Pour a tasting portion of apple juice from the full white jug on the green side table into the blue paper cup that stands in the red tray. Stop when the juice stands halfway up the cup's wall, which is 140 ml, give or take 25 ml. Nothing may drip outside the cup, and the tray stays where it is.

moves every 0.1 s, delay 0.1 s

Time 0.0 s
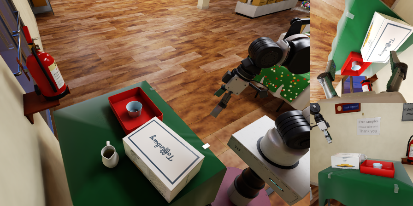C543 R564621375461592502464487407126e715556366

hold
R500500497
R501501492500502501500
R502503482501504503500
R504506471502506505500
R505508459502508506500
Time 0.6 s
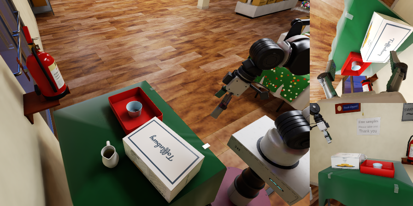C543 R564622373460592503463487408126e716557368

R505509450502510507500
R503509445501511507500
R502510441500511507500
R500510439499510507500
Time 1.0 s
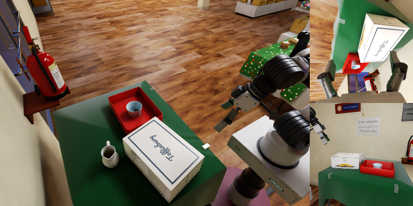C543 R565625357454588511454487412126e717558385

R498511436499511507500
R495511434498511507500
R492511432497511507500
R489511432496511507500
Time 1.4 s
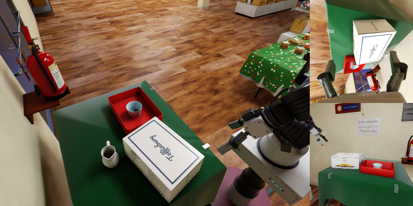C543 R565628336449584517444482419126e700553397

R485511433495512506500
R479511435494512505500
R472511438492512504500
R465512442490513504500
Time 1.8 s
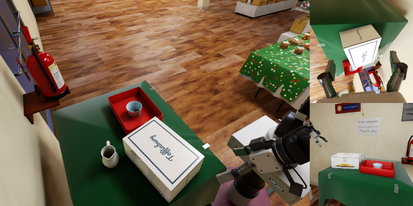C543 R560632314445581521435474428126e679545389

R457512450488514503500
R448512460486514501500
R441511474485513499500
R436510488484513498462
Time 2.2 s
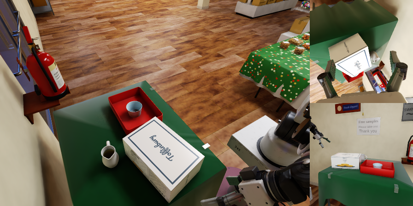C543 R547636295445581519426463444126e661542371

R434509502483512497500
R434509513483511496500
R436508523484510495500
R438508529484509494500
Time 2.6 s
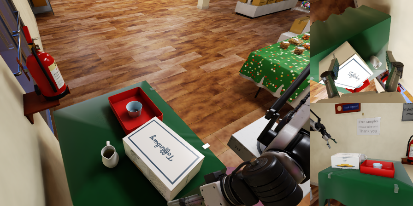C543 R525639293450586512417458463107e649542360

R440508534485508493500
R442509537485508493500
R444510539485508492500
R446510541485507492500
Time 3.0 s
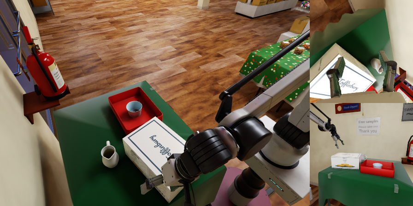C543 R505642304459591501411460479088e637545358

R448511543486507491500
R449511544486506491500
R450513545486506490500
R451514546485506490500
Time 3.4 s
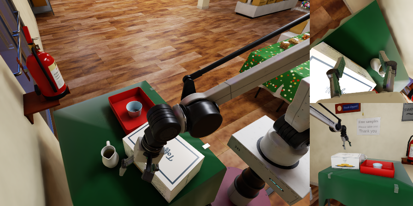C543 R487646317468594488406467493088e622549358

R452516546485506489500
R453517546485506489500
R454519546484505488500
R456520544484505488500
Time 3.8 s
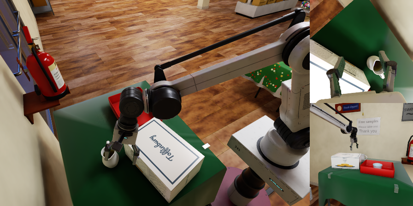C543 R470651333479594473402479505088e604557363

R462520539485504488500
R469518532488503490500
R478514523491502493500
R486510515494502495500
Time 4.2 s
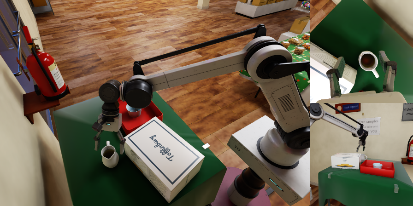C543 R457658346490590458401495512088e586570370

R493505508
hold
hold
hold
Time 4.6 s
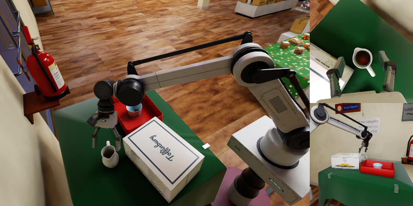C543 R453660350494588453401500514088e580575373

R500505500
R500510499
R500522498
R499532498
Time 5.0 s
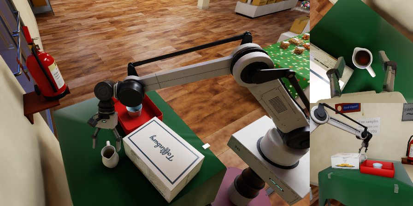C543 R453662350493588453401500514088e580575373

R500544498
R500551499
R500549500
R500542500
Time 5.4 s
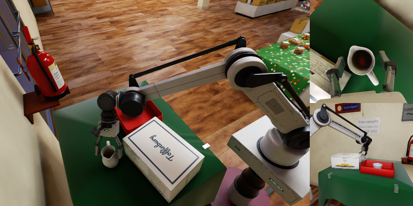C543 R453677350493588453401500514088e577579373

R500530500
R500520500
R500511500
hold
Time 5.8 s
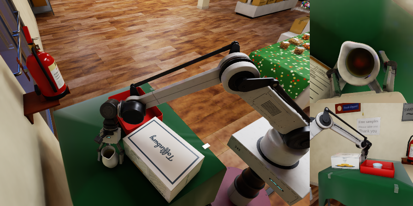C543 R453687350493588453401500514088e573583373

hold
R500500500500500500469
hold
hold
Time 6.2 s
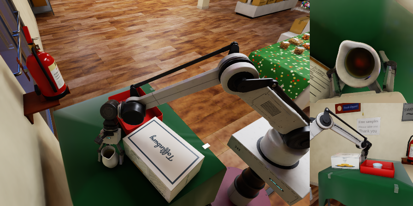C543 R453688350493588453401500514083e573584373

hold
hold
hold
hold
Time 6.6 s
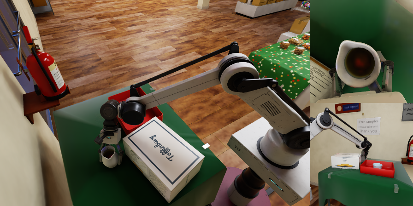C543 R453688350493588453401500514073e572584373

hold
R500496500
R499492501
R498482502
R496474505
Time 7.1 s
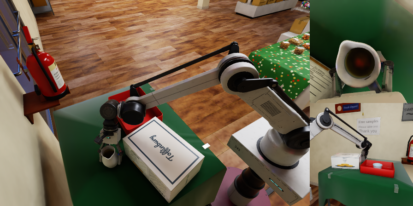C543 R453687350493588453401500514073e573584373

R493463511
R488457517
R484452526500501500500
R483453533
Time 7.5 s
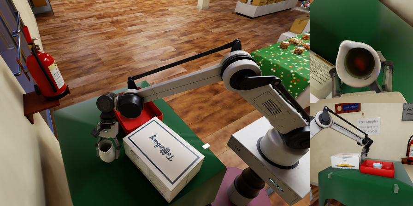C543 R450677353494588454401500514073e574582374

R488463543500502500500
R495475552500503501500
R502487560500504501500
R507494565500505501500
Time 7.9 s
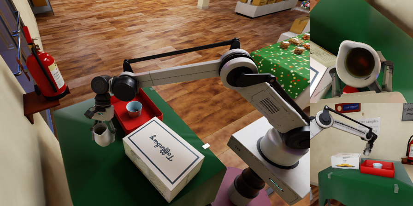C543 R446664366493588454401500516073e574582379

R511498567500505500500
R515499566500504500500
R519499565500504500500
R521499565500504500500
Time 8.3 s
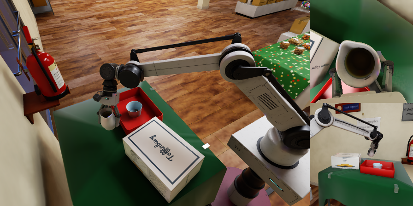C543 R449663388490588454402500521073e577581388

R522499565500504500500
R522499565500504500500
R523498564500504500500
R523498564501505500500
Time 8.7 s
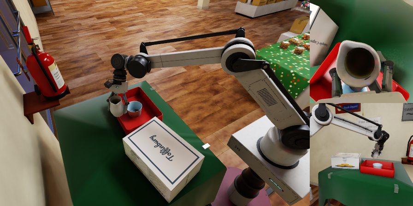C543 R455663410487588454403499525073e581580397

R523501564503504500500
R523504563506504500500
R522506560510503500500
R521508555513503501500
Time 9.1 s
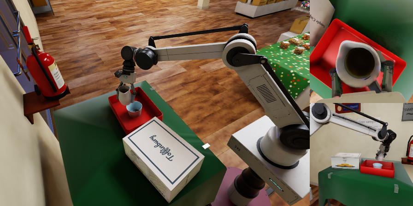C543 R463663431485589457405499530073e585579405

R517508546513502501500
R514507537511502501500
R510504526508501501500
R507502517506501500500
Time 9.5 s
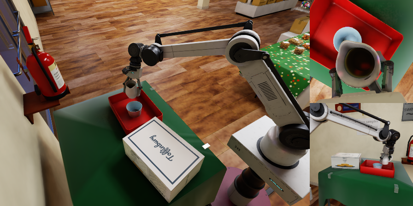C543 R469666448483594470406493532073e588577408

R504500509
hold
R500499501
hold
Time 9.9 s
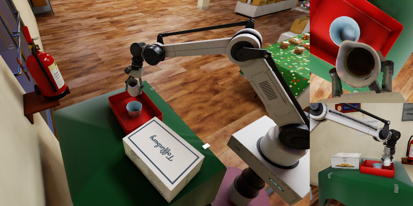C543 R471667453483595475406491533073e589576408

hold
hold
hold
hold
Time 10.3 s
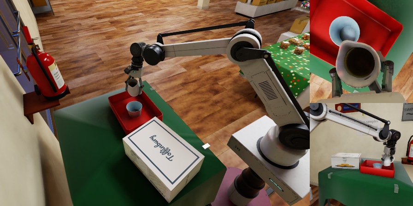C543 R471667453483595475406492533073e589576408

hold
hold
hold
hold
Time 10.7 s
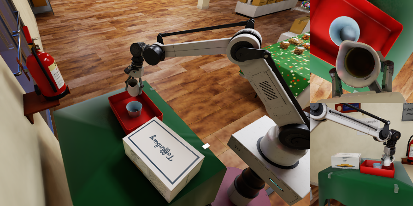C543 R471667453483595475406492533073e589576408

hold
hold
hold
hold
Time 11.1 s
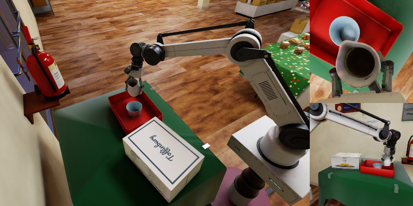C543 R471667453483595475406492533073e589576408

hold
R501500500502500501500
R501502500504500501500
R501505499508500501500
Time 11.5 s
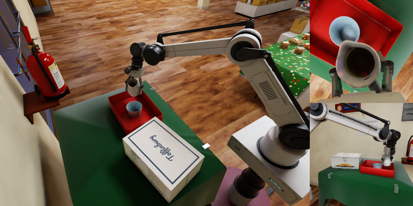C543 R471667453482595475406491533073e589576408

R501509499512500501500
R500511498515500501500
R501512498517500501500
R500511498518500501500
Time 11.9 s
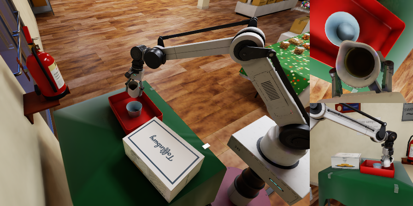C543 R471671452481597487406486532073e591573405

R500510499519500501500
R500507501519500502500
R501506502519500502500
R500504504518500502500
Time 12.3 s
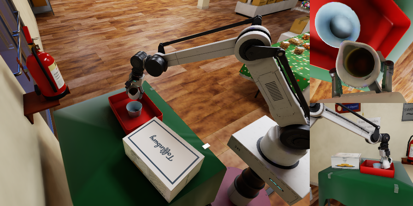C543 R471675452480598507406478528073e592570399

R500503503516500501500
R500501504514500501500
R500500503512500501500
R500499502511500501500
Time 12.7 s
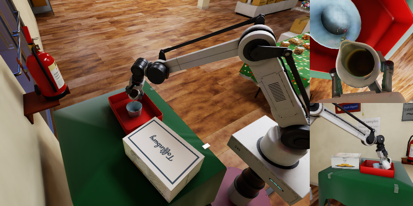C543 R471676454478594526407472523073e592568395

R501499502509500500500
R500498501508500500500
R500498501507500500500
R500498501507500501500
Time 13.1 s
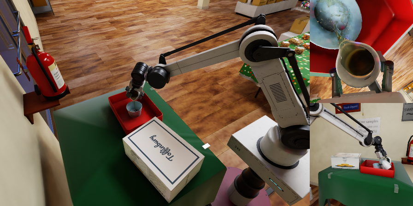C543 R471677454477590537407469519073e592568393

R501498501506500501500
R501497501506500501500
R500497501505500500500
R500497501506500500500
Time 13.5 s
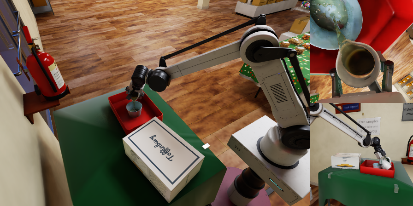C543 R471676455476587544407466517073e592567392

R500497501506500500500
R500497500506500501500
R501496500505500501500
R500496500505500501500
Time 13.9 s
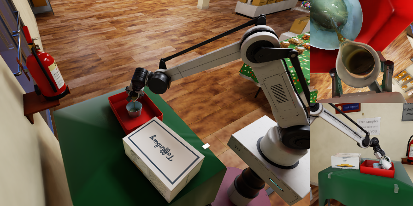C543 R471676455476583550407465514073e592567391

R501496501505500500500
R500496500505500500500
R500497500505500500500
R500496499505500501500
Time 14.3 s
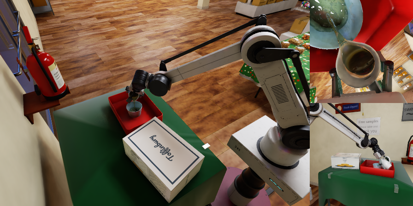C543 R471675456476580554408464512073e592567390

R500496499505500501500
R501496499505500500500
R501496500505500500500
R500496500505500500500
